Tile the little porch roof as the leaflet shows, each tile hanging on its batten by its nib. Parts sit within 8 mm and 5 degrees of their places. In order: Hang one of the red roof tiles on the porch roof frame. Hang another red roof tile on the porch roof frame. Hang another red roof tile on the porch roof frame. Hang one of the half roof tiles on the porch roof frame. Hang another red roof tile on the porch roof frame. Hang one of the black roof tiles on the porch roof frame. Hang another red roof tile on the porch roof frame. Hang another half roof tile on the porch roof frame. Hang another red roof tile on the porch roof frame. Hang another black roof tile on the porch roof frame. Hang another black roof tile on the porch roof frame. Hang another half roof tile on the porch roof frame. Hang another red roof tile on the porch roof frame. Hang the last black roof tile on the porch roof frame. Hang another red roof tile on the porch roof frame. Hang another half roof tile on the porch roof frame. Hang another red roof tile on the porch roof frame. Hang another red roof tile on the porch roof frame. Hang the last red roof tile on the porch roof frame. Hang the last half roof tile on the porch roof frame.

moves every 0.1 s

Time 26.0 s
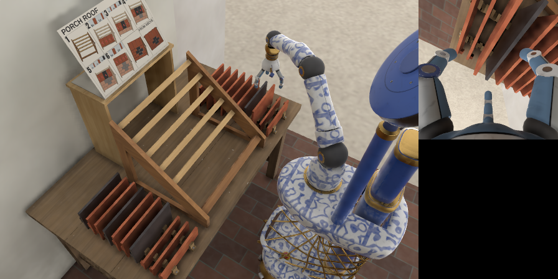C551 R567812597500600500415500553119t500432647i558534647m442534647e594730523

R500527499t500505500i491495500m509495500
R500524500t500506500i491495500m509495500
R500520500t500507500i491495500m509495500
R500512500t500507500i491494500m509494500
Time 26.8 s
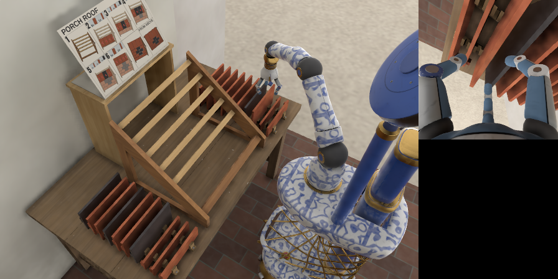C551 R567824597500600501415500553072t500450647i536520647m464520647e594733525

Rt500510500i489494500m511494500
Rt500512499i495497499m505497499
Rt500513499i495497499m505497499
Rt500512500
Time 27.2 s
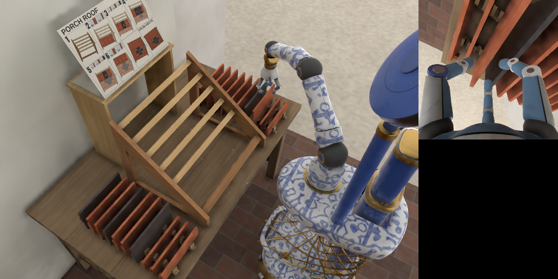C551 R567824597500600501415500553049t500464646i526515646m474515646e594733525

Rt500504499i491495498m509495498
Rt500499500i500500501m500500501
R500501500t500502500i499500500m501500500
R500508499t500499501i501501501m499501501
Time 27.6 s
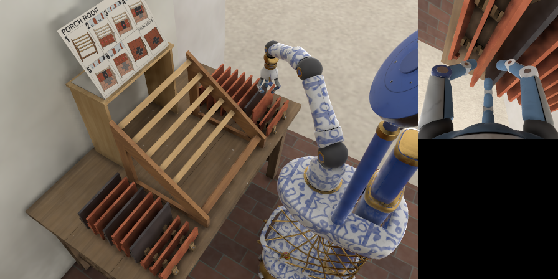C551 R567824597500600501415500553040t500469646i523513646m477513646e594733525

R499519499500500501500t500504500i496498500m504498500
R499523500t500505500
R499521500i496497500m504497500
R500513499t500505500i496497500m504497500
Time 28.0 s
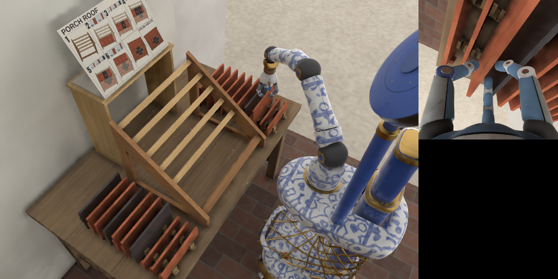C551 R567831597499600501415499553033t500473646i520512646m480512646e593736527

R500506500t500505500i496498500m504498500
Rt500505500i496498500m504498500
R500500500t500505500i496498500m504498500
Rt500505500i496497500m504497500
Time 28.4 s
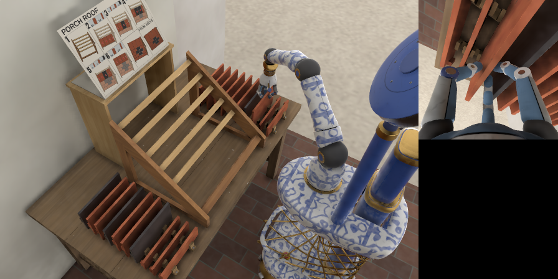C551 R567834597499600501415499553020t500480646i515509647m485509647e593736528

Rt500505500i496497500m504497500
Rt500501500i495497500m505497500
Rt500499500i495497500m501500500
Ri495497499
